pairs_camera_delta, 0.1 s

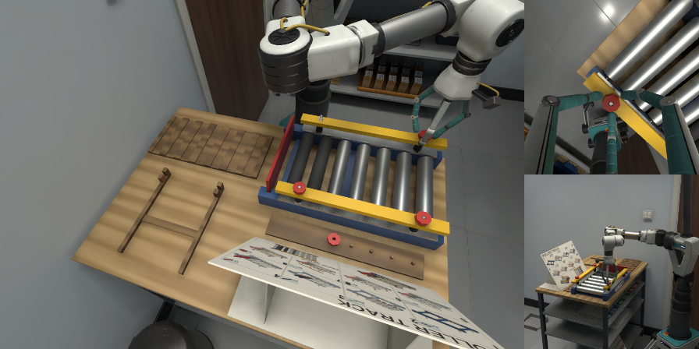R 429 -104 728, 6 56 82, -100 -2 9, 37, tips 0 -25 200, 22 12 200, -22 13 200. Base. Camera 683, -7 -57 -82

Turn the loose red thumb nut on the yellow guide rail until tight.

position x=+0 y=+0 z=-1 rotation rx=-0.1 ry=-1.0 rz=-1.5 grip=-1 thumb thumb_x=+0 thumb_y=+0 thumb_z=+0 index index_x=+0 index_y=+0 index_z=+0 middle middle_x=+0 middle_y=+0 middle_z=+0 | base forward=+0 left=+0 turn_left=+0.0
